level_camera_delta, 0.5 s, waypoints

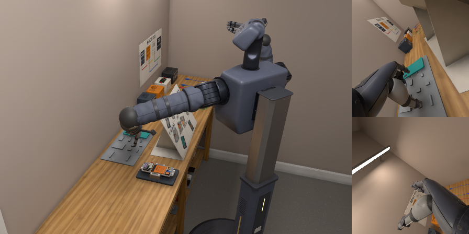R 330 503 1953, -99 -11 10, 11 -5 99, 96, tips 15 -12 123, 21 106 124, 4 106 125, -13 107 122, -28 104 102. L -183 1057 1588, -14 95 27, -9 26 -96, 59, tips 15 4 124, 15 -97 126, 6 -44 74, -10 -40 66, -21 -39 60. Base. Camera 1135, 2 50 87, 100 -4 0

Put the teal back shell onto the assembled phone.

R500500501500500500500t500500500 L484521638476521514501t500500501i500500500m500500500r500500500l500500500 B500500500
